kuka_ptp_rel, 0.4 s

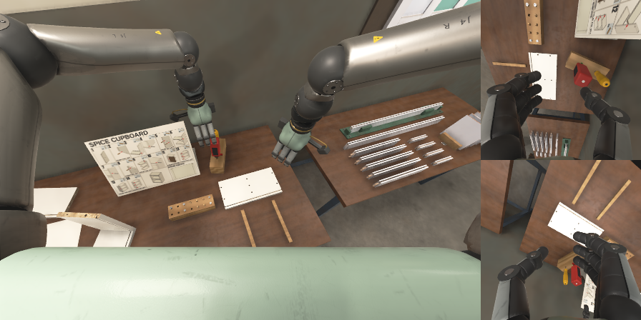R joints 122 32 -125 125 -62 6 36, 465 -157 372, 13 0 -99, -78 62 -10, 40, tips 0 -30 145, 23 28 146, 0 28 146, -23 27 146. L joints 103 23 -115 85 -71 20 -12, 571 132 331, -8 -6 -99, 96 28 -10, 62, tips 0 41 145, 23 -39 147, 0 -39 147, -23 -39 147. Torso joints 920. Base. Head 0 57. Camera 126 0 853, 54 0 -84, 0 -100 0

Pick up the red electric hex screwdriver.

R: PTP_REL {A1 -0.75, A2 17.64, A3 -1.94, A4 -0.36, A5 -5.49, A6 -7.58, A7 -23.90}
L: PTP_REL {A1 -5.28, A2 -4.04, A3 2.05, A4 -9.35, A5 -1.60, A6 -3.81, A7 24.37}
L: GRIP(62.8)
